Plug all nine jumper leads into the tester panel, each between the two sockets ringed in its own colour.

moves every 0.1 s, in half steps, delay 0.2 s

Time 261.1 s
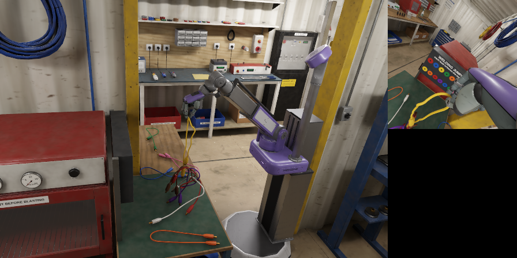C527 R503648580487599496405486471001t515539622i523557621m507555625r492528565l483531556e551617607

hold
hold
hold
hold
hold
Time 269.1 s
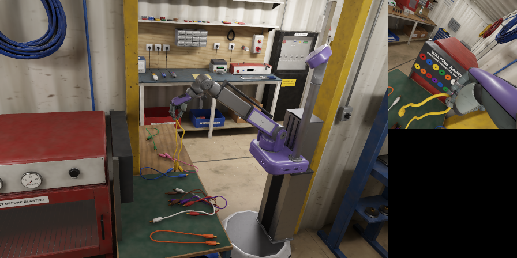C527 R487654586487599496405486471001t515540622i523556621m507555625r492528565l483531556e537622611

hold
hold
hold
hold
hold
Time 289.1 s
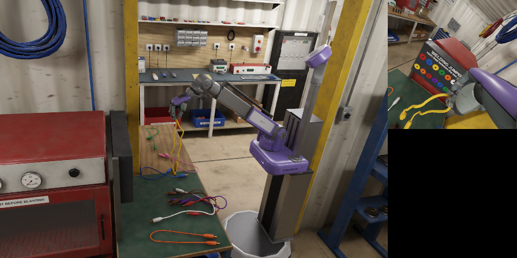C527 R487654586487599496405486471001t515540622i523556621m507555625r492528565l483531556e537622612

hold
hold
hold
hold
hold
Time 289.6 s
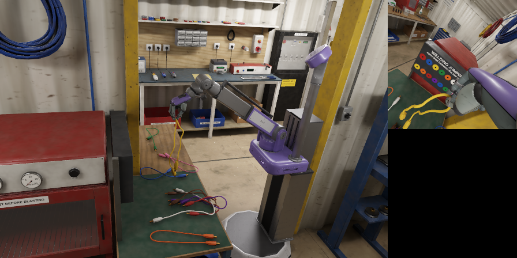C527 R487654586487599496405486471001t515540622i523556621m507555625r492528565l483531556e537622612

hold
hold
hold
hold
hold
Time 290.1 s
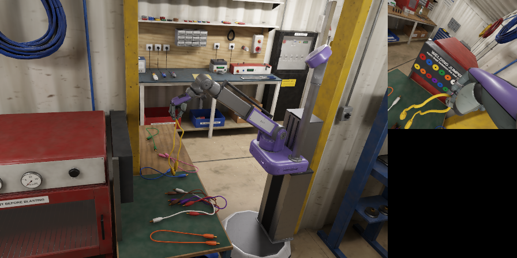C527 R487654586487599496405486471001t515540622i523556621m507555625r492528565l483531556e537622612

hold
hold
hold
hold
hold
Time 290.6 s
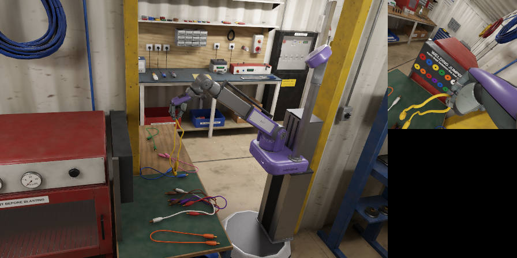C527 R487654586487599496405486471001t515540622i523556621m507555625r492528565l483531556e537622612

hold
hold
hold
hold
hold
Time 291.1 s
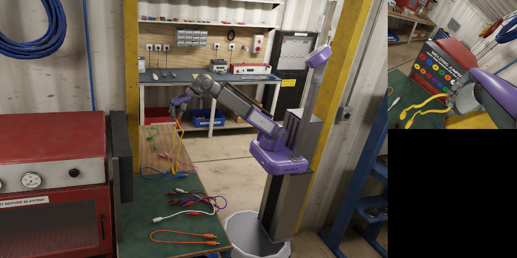C527 R487654586487599496405486471001t515540622i523556621m507555625r492528565l483531556e537622612

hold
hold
R506498499
R512500495
R523502486
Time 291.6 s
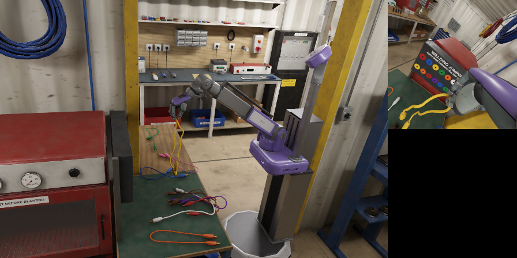C527 R488654586487599496405486471001t515540622i523556621m507555625r492528565l483531556e537622611

R532504477500502498500
R543506466502502496500
R552512457501502494500
R567516447501502494500
R579520440501502494500
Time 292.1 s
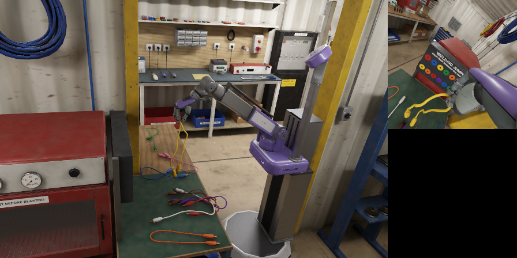C527 R496657578489599497405489472001t515540622i523556621m507555625r492528565l483531556e544623604

R590526431501504494500
R599534424501504494500
R607544421501504492500
R609552423501504492500
R602562430499504494500
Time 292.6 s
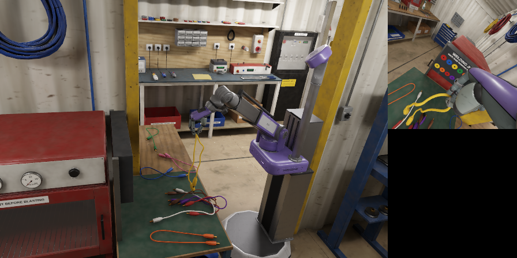C527 R519665560494600499403494475001t515540622i523556621m507555625r492528565l483531556e562629587

R588572437500504496500
R565582448500504498500
R544586454498504500500
R516588460498504502500
R493588465499504506500
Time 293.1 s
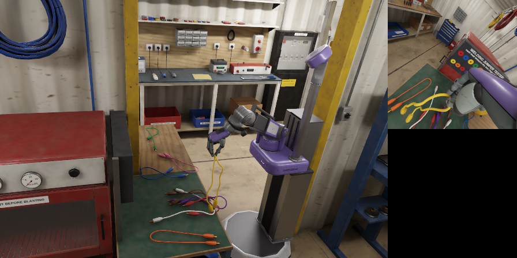C527 R539684544496600500402496479001t515540622i523556621m507555625r492528565l483531556e579646573

R465590471497504508500
R446590477495504513500
R420588482495504515500
R404588483496502518500
R388586485496502520500
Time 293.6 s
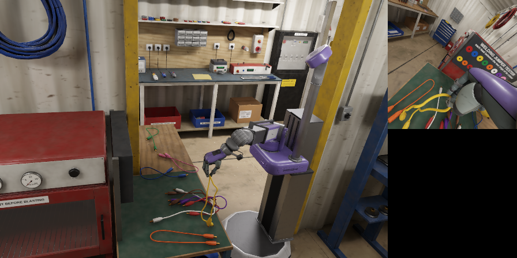C527 R529708536488599498402488483001t515540622i523556621m507555625r492528565l483531556e574668566

R384584485496502520500
R382588485496502520500
R388594485496500520500
R396602488496500520500
R407608489496500520500
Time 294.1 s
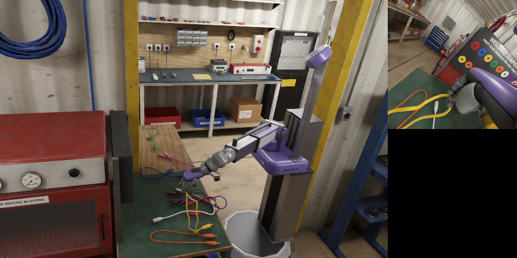C527 R500731531472596496405471485000t515540622i522555621m507555625r492528565l483531556e555693561

R419614490496500520500
R429614493496500518500
R441606496496502516500
R451594497497500512500
R462582498499500510500
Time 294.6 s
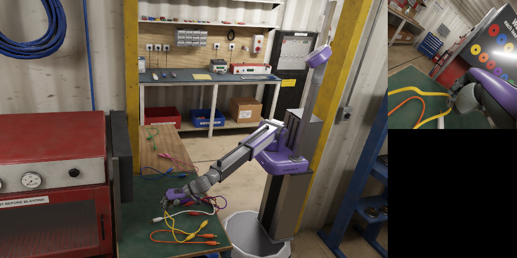C527 R480760528457590493411457486000t515539622i522555621m507555625r492528565l483531556e542724558

R472572499499500508500
R482558500499500508500
R488546501
R494530501498500502500m497478488
R498518500
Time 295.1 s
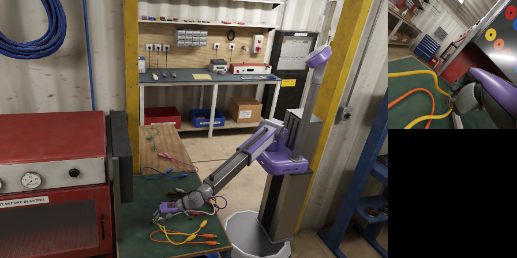C527 R472777527451587493414451486000t515539622i522555621m507554625r492528565l483531556e536742557

R500506502t505534481i499492497
hold
hold
hold
R500496502500500502500
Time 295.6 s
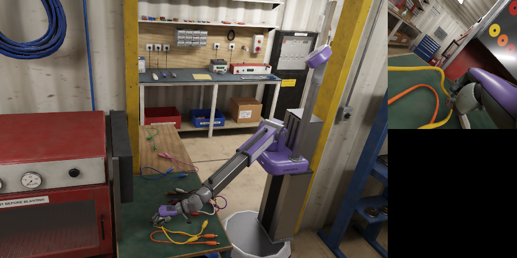C527 R472780527451587492414451487001t515539623i523555621m507554625r492528565l483531556e536745557

hold
Rm497479488
Rt503524487i499497499m498487492r500501502l501500503
Rt501504496i500506501m499502497r500500505l500500505
Rt500490499i501512502m499513498r500501508l499501512
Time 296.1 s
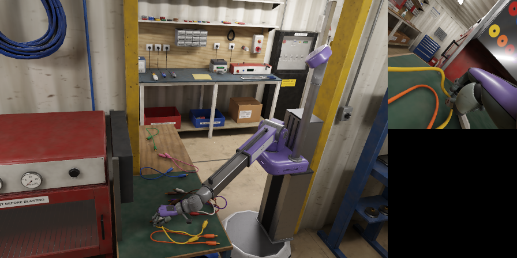C527 R472780527451587492414450486001t515539623i523555621m507554625r492529565l483531557e536745557

Rt500487500i501512502m499514499l499501508
Rt499485501i501509501m499513499r500501504
Rt500493501i500503500m500505500r499501503l500501502
Rt500498500m500501500r499501503l500501502
R502496502r500501503l500501502
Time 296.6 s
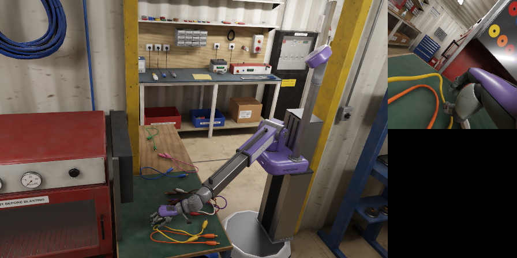C527 R472780527451587492414450486028t515526622i524569623m506570622r492530574l482532566e536745557

R502486502m500499500r500501502l500500502
R504472504500502498500
R509448507499506494500l500500503
R515426511501510490500l500500502
R530406517500520482500
R544400524500532476500
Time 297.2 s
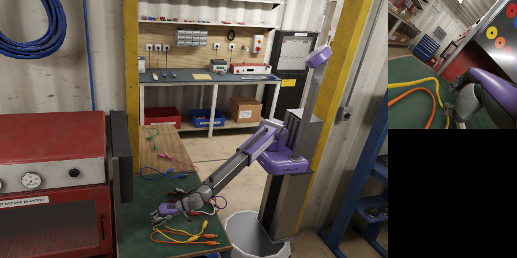C527 R473773527453588494413452489027t515526622i523568623m506569623r491531578l482532569e537736556

R557410531499542472500
R566424534497550470500
R572442535493554471500
R574456537491558473500
R578470537490560477500
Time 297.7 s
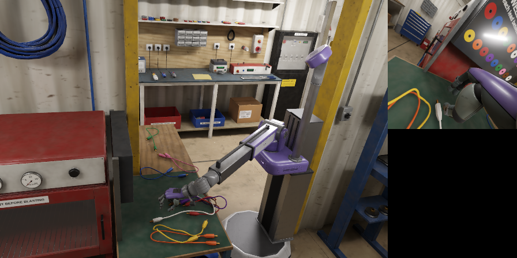C527 R486753534473596504406473519027t515526622i523568623m506569623r491531578l482532570e543709550

R580480537488562479500
R582490538484562481500
R584500538485562485500
R588508540485562487500
R590516540483562490500
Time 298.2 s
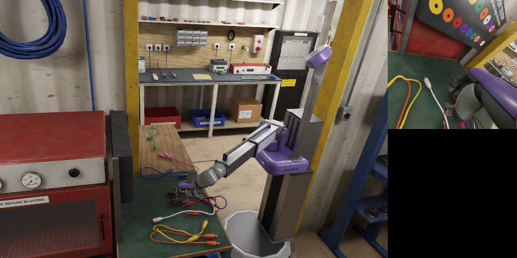C527 R507748543492600500425494566027t515526622i523568623m506569623r491531578l482532570e550700548

R590526540483560492500
R590536540485558495500
R588554538486554497500
R582570534488550497500
R559578525492538499500
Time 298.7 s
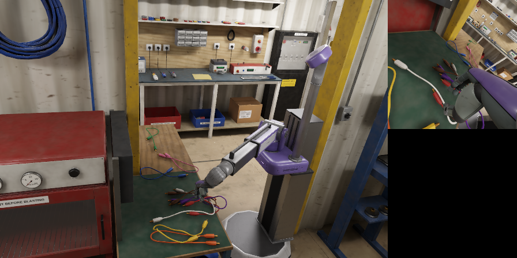C527 R530754551495599488468510594027t515526622i523568623m506569623r491531578l482532570e560704555

R538574516496526498500
R519560510498516498500
R509540505
R502518504500504500500
hold
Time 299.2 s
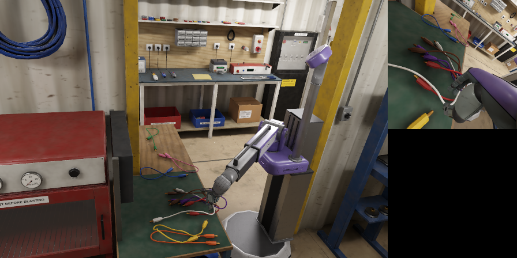C527 R541771556492598484492516599027t515526622i523568623m506569623r491531578l482532570e564717558

hold
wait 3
R500498500
hold
hold
hold
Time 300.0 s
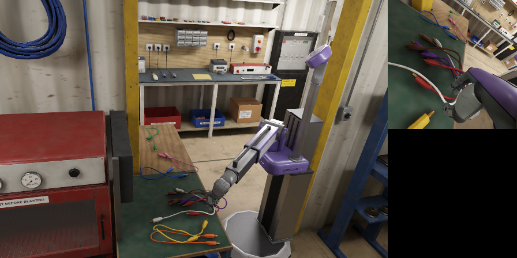C527 R541773556492598484494515599027t515526622i523568623m506569623r491531578l482532570e564718557

R502504502
R502512502
R504520502
R502524502
R502524502
R500522502
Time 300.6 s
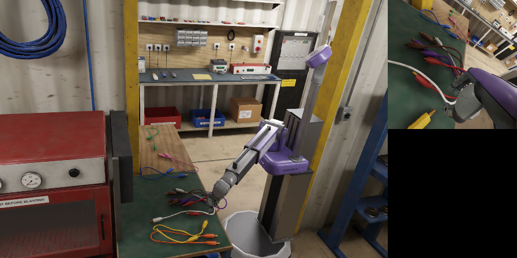C527 R541776555492598484494515599027t515526622i523568623m506569623r491531578l482532570e565721557

R500518502
R500510504
hold
R502500502
Rt500503500i500498500m500497500
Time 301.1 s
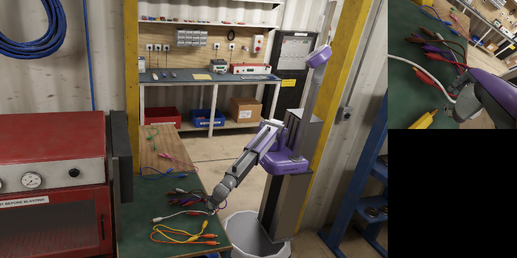C527 R541781556492598484494515599027t515526622i523568623m506569623r491531578l482532570e565725558

R500498502t500505500i500497500m500496500
Ri500497500m500496500
Rt500504500i500497500m500496500
Rt500504500i500497500m500496500
Ri500497500m500496500
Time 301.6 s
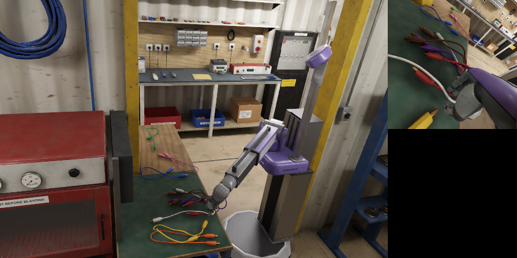C527 R541781556492598484494515599019t515531622i523565623m506565623r491531578l482532570e565725557

Rt500504500i500496499m500496500
Rt500504500m500496500
Ri500497499m500496500
Rt500503500i500500501m500496500
Rt500504500m500496500
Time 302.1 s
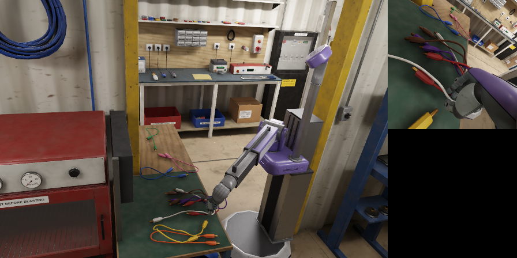C527 R541781556492598484494515599008t515536622i523560622m506559623r491531578l482532570e565725557

Rm500496500
Rt500505500i500498500m500495500
Rt500506500i500496499m500494500
Ri500496499m500493499
Rt500503499i500496499m500492499
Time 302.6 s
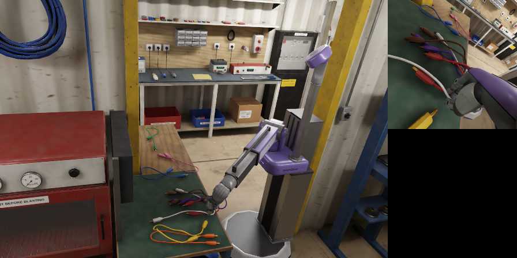C527 R541781556492598484494515599005t515538623i524560622m506555624r491531578l482532570e565725557

Ri500499500m500495498
hold
Rt499504498i500499500
Ri500496499
Ri500495499
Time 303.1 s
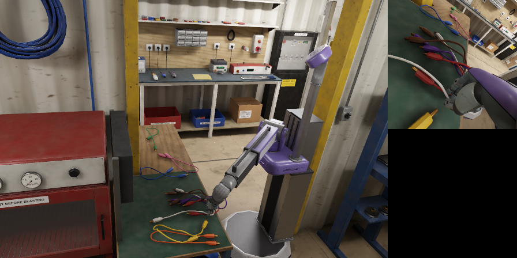C527 R541781556492598484494515599004t516537624i524559622m507554625r491531578l482532570e565725557

Ri500495499
Ri499495499
Ri499494498
Ri499494498
hold
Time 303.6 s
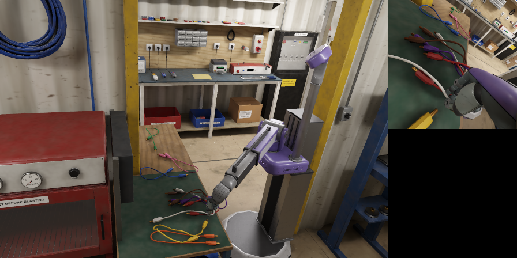C527 R541781556492598484494515599004t516536623i524556621m507553625r491531578l482532570e565725557

Rt499504499
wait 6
Rt500509497i499498499m499494497
Rt501518493i498494498m499489495r500499497l501500498
Rt502526488i497490496m498485492r500499496l501499496
Rt503528487i497488496m498484492r500499496l502499496
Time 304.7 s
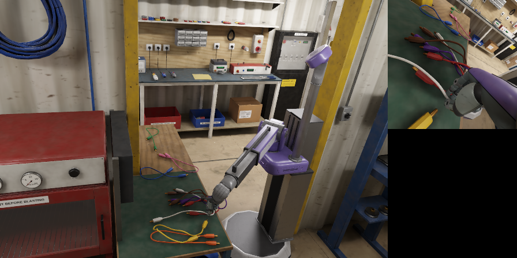C527 R541781556492598484494515599003t516536623i525555621m507553624r491531578l482532570e565725558

Rr500499496l502499496
Rm498485492r500499496l502500496
Rt504528487i497489496m499484492r500499496l501499496
Rr500499496l501499496
Ri496489496r500499496l500499496
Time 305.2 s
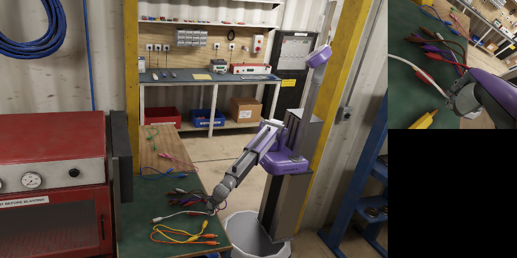C527 R541781556492598484494515599001t515537623i524553621m506552624r492530573l484531563e565725557

Rt503529486r500499496
Rt504530486i496488495m498484491r500499496
Rt504531485i497487495m498483491r500500496l500501499
R500496502r500500496l500501499
R499486506498498500500i498486494m498483490
